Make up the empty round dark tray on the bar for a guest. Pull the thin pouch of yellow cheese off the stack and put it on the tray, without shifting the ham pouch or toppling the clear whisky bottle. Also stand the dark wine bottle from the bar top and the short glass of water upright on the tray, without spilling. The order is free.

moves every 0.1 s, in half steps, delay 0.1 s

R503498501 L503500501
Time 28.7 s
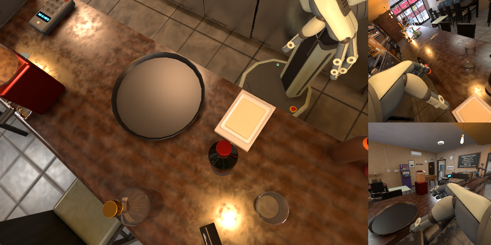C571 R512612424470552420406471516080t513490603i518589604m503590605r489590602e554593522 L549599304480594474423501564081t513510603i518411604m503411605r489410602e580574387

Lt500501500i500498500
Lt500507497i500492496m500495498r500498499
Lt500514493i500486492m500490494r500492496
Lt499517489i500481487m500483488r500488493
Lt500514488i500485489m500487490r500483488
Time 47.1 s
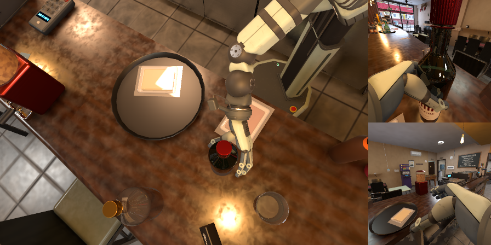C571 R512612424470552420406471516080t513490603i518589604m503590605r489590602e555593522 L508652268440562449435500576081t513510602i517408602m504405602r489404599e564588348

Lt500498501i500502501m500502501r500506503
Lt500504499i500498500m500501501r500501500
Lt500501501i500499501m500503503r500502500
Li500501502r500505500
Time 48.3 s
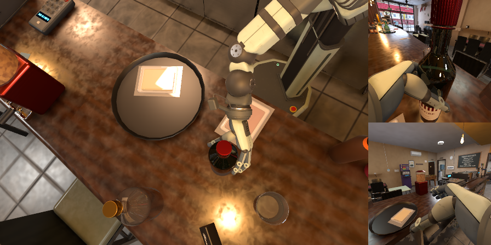C571 R512612424470552420406471516080t513490603i518589604m503590605r489590602e554593522 L508652268440562448435500576081t512513602i517418605m504419605r490424602e564588348

Lm500505500r500501500
Li500504500m500505500
Li500504500m500505500
Li500504500m499500500
Lt501488503i500505500m500503500r500502500
Lt501469505i500513500m500508499r500504500
Lt502454501i500523498m500514498r500507500
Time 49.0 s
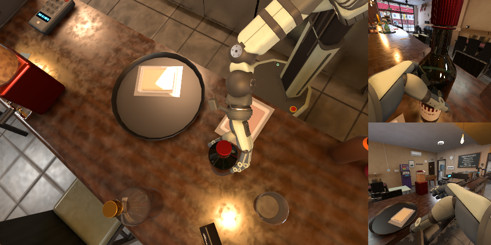C571 R512612424470552420406471516080t513490603i518589604m503590605r489590602e554593522 L508652267440562448435500576073t512510603i517424605m503424605r489426602e564588348

Lt502455499i500526497m500516498r500508500
Lt502459499i499527497r501509500
hold
L503496501
L503486501
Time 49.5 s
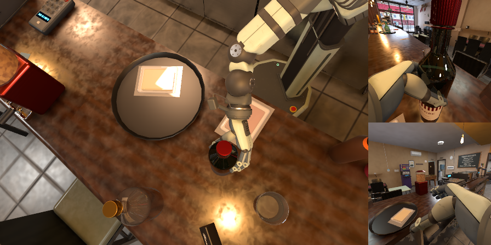C571 R512612424470552420406471516080t513490603i518589604m503590605r489590602e554593522 L508652268441562448435500576068t513504605i517424605m503423605r489426602e564588348

L504472502
L507452507
L510438512
L514438515
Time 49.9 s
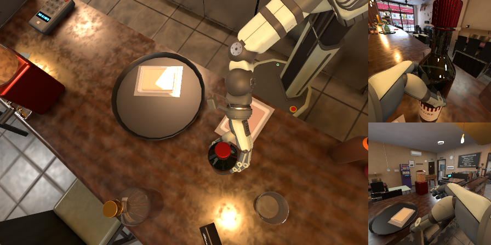C571 R511612423470552420406471516080t513490603i518589604m503590605r489590602e555593522 L508647267441562449435500576068t511504605i517424605m502424605r489426602e567585350

L512448514
L507468510
hold
L501494502
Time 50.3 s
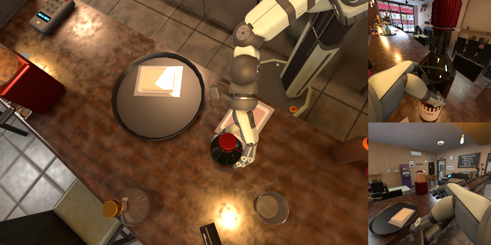C571 R512612424470552420406471516080t513490603i518589604m503590605r489590602e555593522 L509640269440562449435500576068t511504605i517424605m502424605r489426602e569583352

hold
hold
hold
L508488509
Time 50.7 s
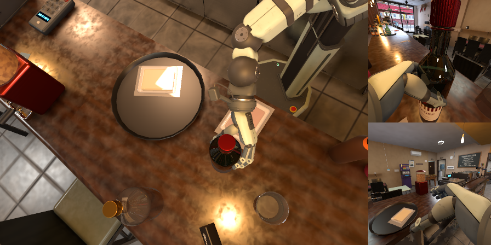C571 R512612423470552420406471516080t513490603i518589604m503590605r489590602e555593522 L509640268441562449435500576068t511504605i517424605m502424605r489426602e569583352

L507486510
L507488510
hold
hold
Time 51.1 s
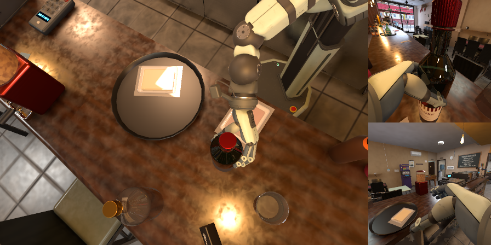C571 R512612424470552420406471516080t513490603i518589604m503590605r489590602e555593522 L509639269440562449435500576068t511504605i517424605m502424605r489426602e570583352

Lt504461499i500527497
hold
L495488511500502500500
L479484519500506500500
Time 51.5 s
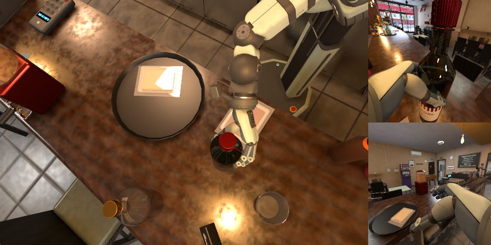C571 R512612423470552420406471516080t513490603i518589604m503590605r489590602e555593522 L509639269440562449435500576068t511504605i517424605m502424605r489426602e569583352

L455480530498512501500
L434476538498518501500
L420476545501522502500
L415476549501524502500
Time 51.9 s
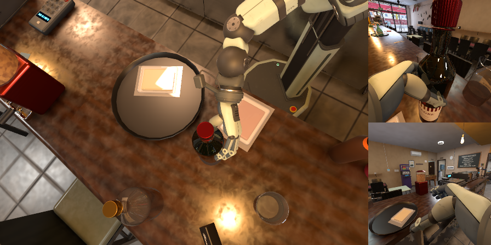C571 R512612424470552420406471516080t513490603i518589604m503590605r489590602e555593522 L494636276434562457445500583068t511504605i517424605m502424605r489426602e565584355

L413480553500526500500
L415482553498526501500
L416488555498528501500
L416490558498530501500t504462500m502517498r501509500
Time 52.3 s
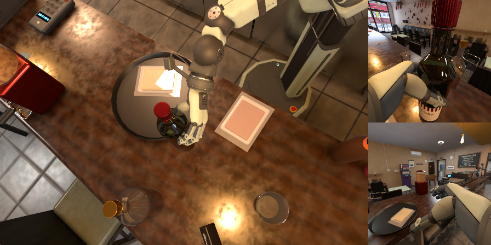C571 R512612424470552420406471516080t513490603i518589604m503590605r489590602e555593522 L473635287427562470463500593068t511504605i517424605m502424605r489426602e559589358

L419494558501530502500
L420498560501530502500
L420502560498530501500
L421506562498530501500
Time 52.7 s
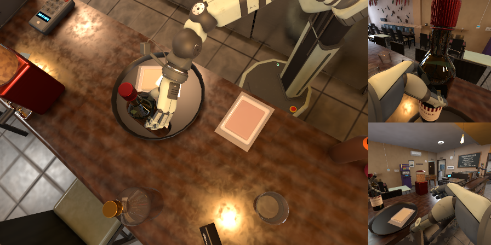C571 R512612424470552420406471516080t513490603i518589604m503590605r489590602e555593522 L454636300422562488484500599068t511505605i517425606m503424606r489426602e552596359

L424508562501530502500
L425510561501530502500
L437514553499528503500
L450520545499522503500
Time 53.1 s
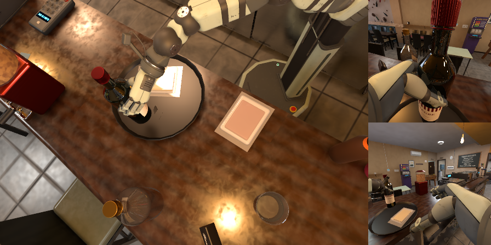C571 R511612424470552420406471516080t513490603i518589604m503590605r489590602e555593522 L436641313422562505507500600068t512505605i517425606m503424606r489426603e544607360

L471526529501514502500
L493532514
L507530503
L512524500t503462500i499527497
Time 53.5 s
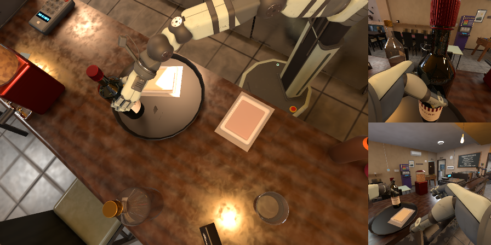C571 R511612424470552420406471516080t513490603i518589604m503590605r489590602e555593522 L431650317422562511513500599068t512505605i517425606m503424606r489427603e541614360

L510510501
hold
hold
hold
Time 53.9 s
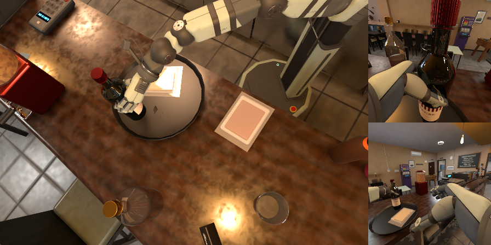C571 R512612424470552420406471516080t513490603i518589604m503590605r489590602e555593522 L431651317421561510513500599068t513505605i517425606m503424606r489427603e540614360

hold
L506508501t501481502i500514500m500508499r500504500
Lt499500500i499500500m499500500r499500500
Lt499500500i500499500m500499500r500499500
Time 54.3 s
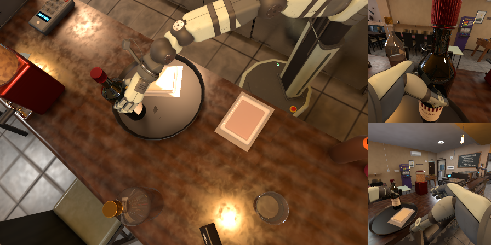C571 R512612424470552420406471516080t513490603i518589604m503590605r489590602e555593522 L432651317421561510513501599070t513507604i517424606m503424606r489426603e540614360

L502506499t499500500r500499500
Lt500499500i500499500m500499500r500499500
Lt500499499m500499500r500499500
Lt500503498i499495500m500495500r500494500
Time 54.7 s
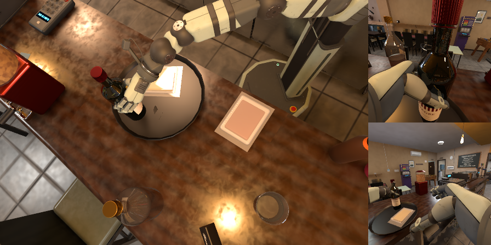C571 R512612424470552420406471516080t513490603i518589604m503590605r489590602e555593522 L431652317422561510513500599074t513509603i517422606m503422606r489425603e540615360

Lt502512494i500488499m500488500r500490500
Lt500518490i500483495m500483496r501485498
Lt499512493m500486495r501484496
Lt499504497i501492496r501488496
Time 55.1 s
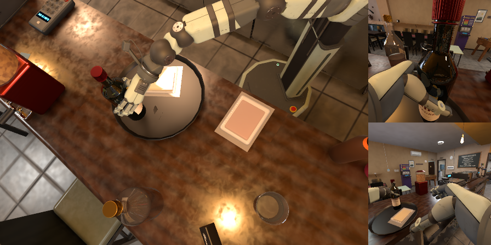C571 R512612424470552420406471516080t513490603i518589604m503590605r489590602e555593522 L431652317422561510513500599081t513524595i517407602m503406603r489409601e540615359

Lt500498501r500493497
Lt500498502
Lt500498502
Lt501498501
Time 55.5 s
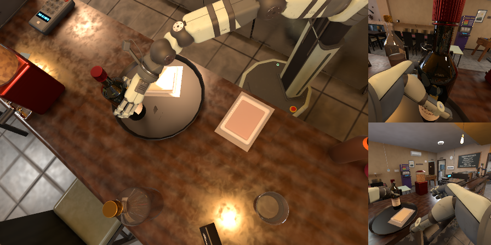C571 R512612424470552420406471516080t513490603i518589604m503590605r489590602e555593522 L431652317422561510513500599081t513522597i518403600m503403601r490402598e540615359

Lt501497501
Lt500497501
Lt501498501
Lt501499501
Lt499499501
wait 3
L503500498
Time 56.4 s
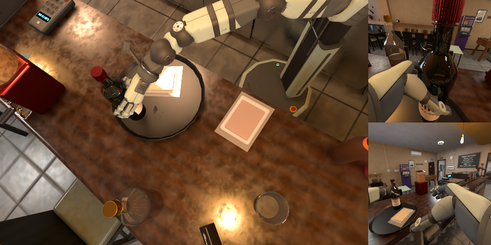C571 R512612424470552420406471516080t513490603i518589604m503590605r489590602e555593522 L431652317422561510513500599081t513518599i518403600m503403601r489402598e540615359

L504502495
L504502495
hold
hold
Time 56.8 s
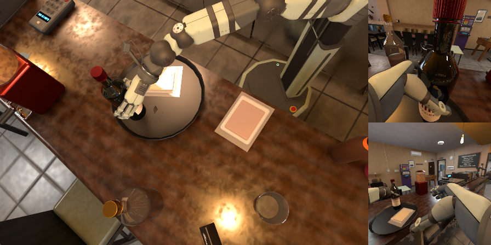C571 R512612424470552420406471516080t513490603i518589604m503590605r489590602e555593522 L431653317422561511513500599081t513518599i518403600m503403601r489402598e540616359

L507498500
L524494496
L546488494e526444500
L568482491
L583478488
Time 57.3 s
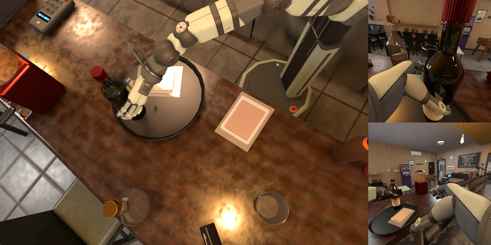C571 R512612424470552420406471516080t513490603i518589604m503590605r489590602e555593522 L437651316422561510513500599081t513518599i518403600m503403601r489402598e546604359

L587484483500494500500
L587496476500488500500
L588510466500480500500
L591520460501472502500
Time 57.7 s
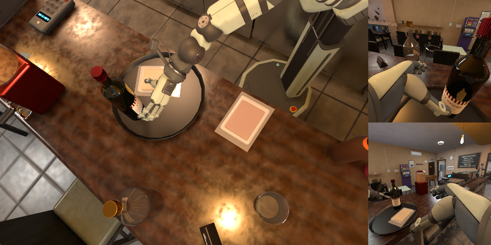C571 R512612424470552420406471516080t513490603i518589604m503590605r489590602e555593522 L456649311421560506507500600081t513518599i518403600m503403601r489402598e557591357

L590524458503468501500
L589522456503470501500
L592522454501470502500e513488498
L589520453500470500500
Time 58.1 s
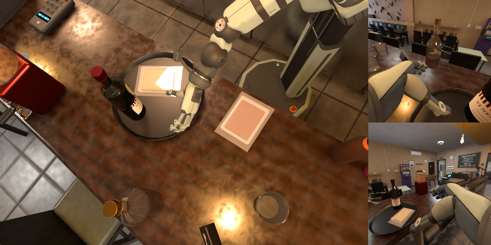C571 R512612424470552420406471516080t513490603i518589604m503590605r489590602e554593522 L475654301421560488484498599081t513518599i518403600m503403601r489402598e562587356

L587520455500472500500
L588522452500472500500t500501499i500499499m500499499r500499499
L587520450502472499500
L586520448502472499500t500502499i500498499m500498499
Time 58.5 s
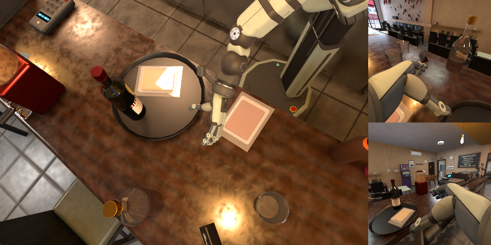C571 R512612424470552420406471516080t513490603i518589604m503590605r489590602e554593522 L495659290425560472463498593081t513518599i518403600m503403601r489402598e565585353

L587520450500472500500t499505497i500495497m500495497r500495497
L587518450500474500500t500503499i500498499m500497499r500498499
L584516450500476500500t500505497i500496497m500495497r500495497
L583518448498476501500r500497497
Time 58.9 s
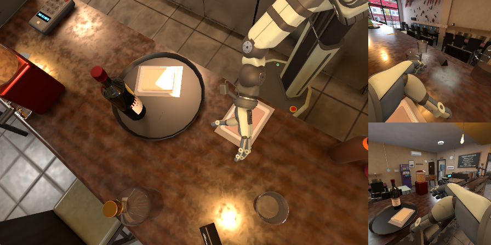C571 R512612424470552420406471516080t513490603i518589604m503590605r489590602e554593522 L514664278432560458446497584081t512522597i518400598m503399599r489399596e568586348

L583518448497476499500i500497498
L585518447499476498500t500501499m500499499
L585518447500476500500r500499500
L582516446497478499500
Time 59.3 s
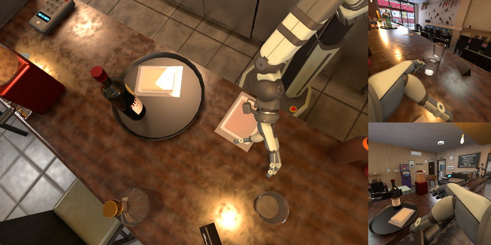C571 R512612424470552420406471516080t513490603i518589604m503590605r489590602e554593522 L532668266441560446431498573081t513525595i518396595m503396597r489396593e570588341

L579514446497480499500
L574514452499480498500
L557510463499484498500
L538506475498490501500
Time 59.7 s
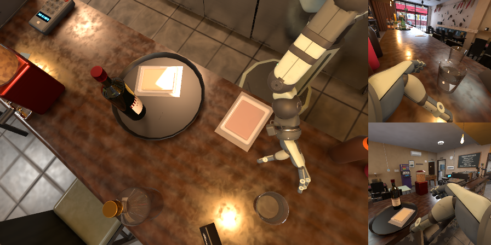C571 R512612424470552420406471516080t513490603i518589604m503590605r489590602e554593522 L549672254450559437421499561081t513525595i518396595m503396596r489395593e573591334

L519502490
L507498500500498500500
hold
hold
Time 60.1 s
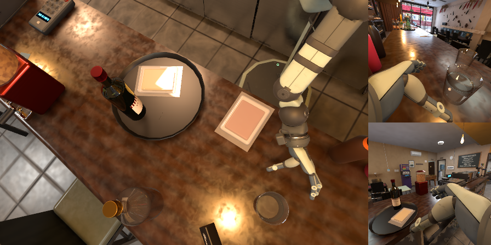C571 R512612424470552420406471516080t513490603i518589604m503590605r489590602e554593522 L552672252452559435419499559081t513525595i518396595m503396596r489395593e574591333

hold
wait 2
L499498503
hold
L502496503
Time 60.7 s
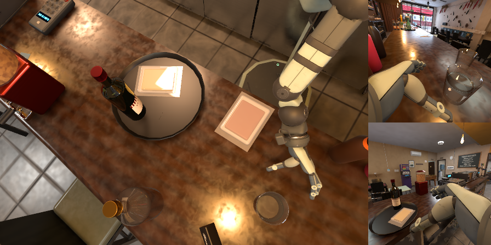C571 R512612424470552420406471516080t513490603i518589604m503590605r489590602e554593522 L552672252452559435419499559081t513525595i518396595m503396596r489395593e573592333

hold
hold
L488504486
L472510468r500501500
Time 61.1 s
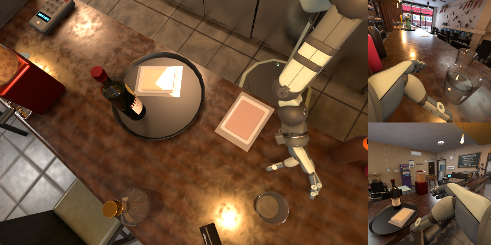C571 R512612424470552420406471516080t513490603i518589604m503590605r489590602e554593522 L552672251452559435419499559081t513525595i518396595m503396596r489395593e573592332

L466514460
L466514460t500498501i500503502m500502502r500502502
L471512464t500497502m500502501r500502502
L476508470t500490505i500507503m500504501r500504503
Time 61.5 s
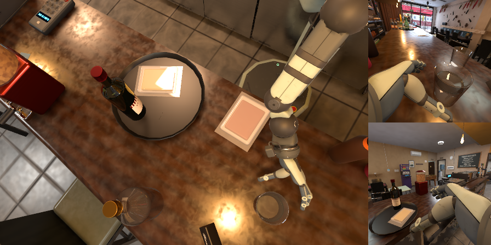C571 R512612424470552420406471516080t513490603i518589604m503590605r489590602e554593522 L544675242453559435419500559081t513524595i518398596m503397597r489397594e568600328

L481506474t500498501i500503502m500503502r500503501
L483504478t500496502i500503502m500502501r500502501
L490502488t501485505i499510504m500505502
Lt500502500i500499500m500501501
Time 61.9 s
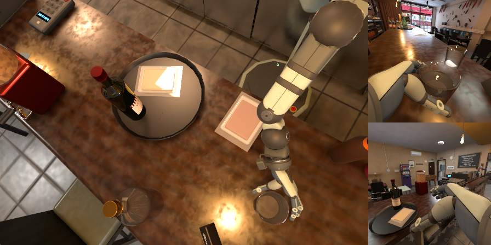C571 R512612424470552420406471516080t513490603i518589604m503590605r489590602e554593522 L540677236453559435419500559081t513518599i518403599m503400599r489400596e566605326

Lt500496501i500503501m500503501
Lt500510496i500497499m500499501r500501501
Lt500506497i500503502m500503503r500505503
Lm500503503r500505503
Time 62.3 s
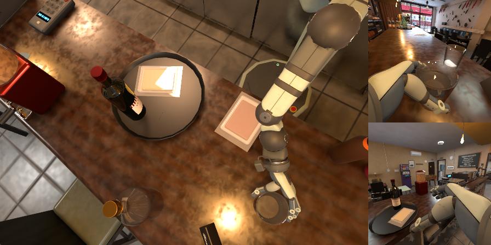C571 R512612424470552420406471516080t513490603i518589604m503590605r489590602e554593522 L539677236453559435419500559081t513517599i518405600m503402600r489400597e566605326

Li500504503m500505503r500505503
Li500505503m500506503r500504503
Li500506503m500506503r500505503
Li500502501m500506502r500505502
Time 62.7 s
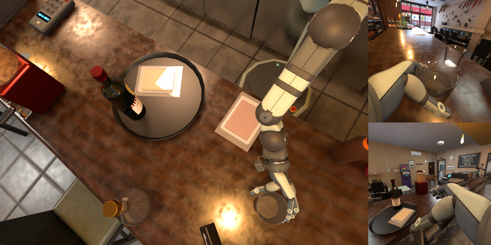C571 R512612424470552420406471516080t513490603i518589604m503590605r489590602e554593522 L540677236453559435419500559081t513521598i517409603m503408604r490407601e566605326

L502498503m500506500r500506501
Lr500505500
Lm500504500r500505500
Lm500505500r500505500
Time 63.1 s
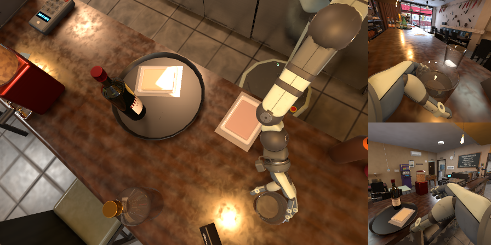C571 R512612424470552420406471516080t513490603i518589604m503590605r489590602e554593522 L540677236453559435419500559081t513521598i517410604m503415605r490414602e566605326

Lm500505500r500505500
Lt500501499m500505500r500505500
Lt500503498m500505500r500505500
Lt500503498m500505500r500505500
